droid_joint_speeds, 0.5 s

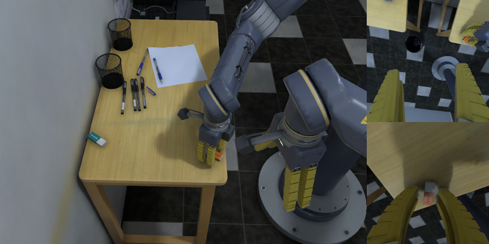R joints 49 3 -58 68 81 -118 -39, 620 19 16, 0 0 -100, -78 -63 1, 44. L joints 74 42 -74 103 120 -120 94, 585 237 233, 0 0 -100, -9 -100 0, 110. Camera 874 467 809, -21 -58 -79, -94 34 0

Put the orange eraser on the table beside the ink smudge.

[-0.01, -0.01, 0.00, -0.02, -0.03, 0.03, -0.03, 0.85, 0.00, 0.00, 0.00, 0.00, 0.00, 0.00, 0.00, 0.00]
